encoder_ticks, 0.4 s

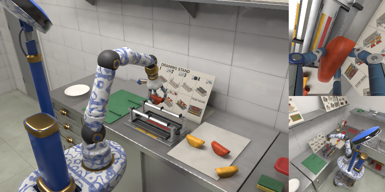R joints 18 15 24 102 -8 53 14, 535 16 1076, 21 0 -98, 97 -10 21, 48, tips 0 -33 147, 26 17 146, -27 17 146. Torso joints 549. Base. Camera -490 -858 1816, 64 61 -47, 67 -74 -4
2252,2215,2318,3207,1952,2647,2212,48,0,-33,147,26,17,146,-27,17,146,549,0,0,2048

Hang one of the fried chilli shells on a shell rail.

2189,2289,2327,3169,1914,2618,2240,33,0,-30,146,25,15,146,-25,15,146,549,0,0,2048
